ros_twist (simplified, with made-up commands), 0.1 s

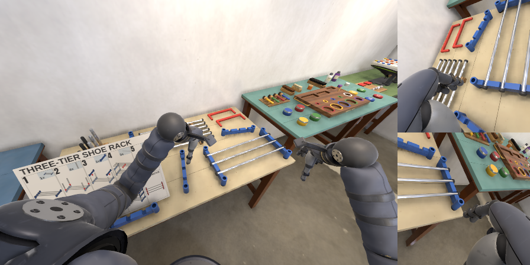R 577 -198 189, 0 0 -100, 100 0 0, 96, tips 15 -12 123, 23 106 124, 6 106 125, -10 39 71, -22 38 64. L 460 195 216, 0 0 -100, -100 0 0, 96, tips 15 12 123, 21 -106 124, 4 -106 125, -13 -107 122, -28 -104 102. Base. Head 24 43. Camera 126 33 648, 68 30 -68, 40 -92 0

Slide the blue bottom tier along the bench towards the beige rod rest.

right_twist: {linear: {x: 0.021, y: 0.030, z: -0.016}, angular: {x: 0.00, y: 0.00, z: 0.13}}
right_gripper: {position: 0.096}
right_thumb: {thumb_x: 0.001, thumb_y: 0.048, thumb_z: 0.004}
right_index: {index_x: 0.000, index_y: -0.060, index_z: 0.005}
right_middle: {middle_x: 0.007, middle_y: -0.050, middle_z: 0.000}
right_ring: {ring_x: 0.000, ring_y: 0.006, ring_z: -0.021}
right_little: {little_x: 0.000, little_y: 0.005, little_z: -0.013}
left_twist: {linear: {x: 0.000, y: 0.000, z: 0.000}, angular: {x: 0.00, y: 0.00, z: 0.00}}
left_gripper: {position: 0.096}
left_thumb: {thumb_x: 0.000, thumb_y: 0.000, thumb_z: 0.000}
left_index: {index_x: 0.000, index_y: 0.000, index_z: 0.000}
left_middle: {middle_x: 0.000, middle_y: 0.000, middle_z: 0.000}
left_ring: {ring_x: 0.000, ring_y: 0.000, ring_z: 0.000}
left_little: {little_x: 0.000, little_y: 0.000, little_z: 0.000}
cmd_vel: {linear: {x: 0.000, y: 0.000}, angular: {z: 0.00}}
head: {pan: 0.00, tilt: 0.00}
